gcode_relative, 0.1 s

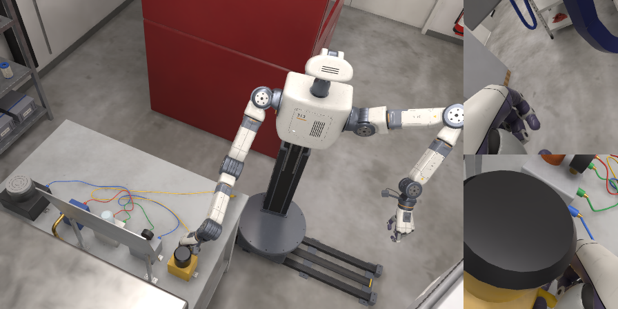R 649 -369 35, 20 14 -97, -17 -97 -17, 1, tips 18 35 106, 19 56 108, 7 45 63, -10 43 56, -22 42 51. L 416 434 232, 3 -9 -100, -96 -27 0, 14, tips 18 -27 107, 17 -68 108, 7 -44 75, -10 -40 66, -22 -39 60. Base. Camera 1370 -162 1681, -62 -8 -78, -24 97 9

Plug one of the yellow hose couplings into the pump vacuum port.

T1 G91 G1 X4.8 Y0.2 Z0.5 A0.0 B0.0 C0.0 S0.0
T2 G91 G1 X0.0 Y0.0 Z0.0 A0.0 B0.0 C0.0 S13.6
M100 (base) 0.0 -0.1 -0.1
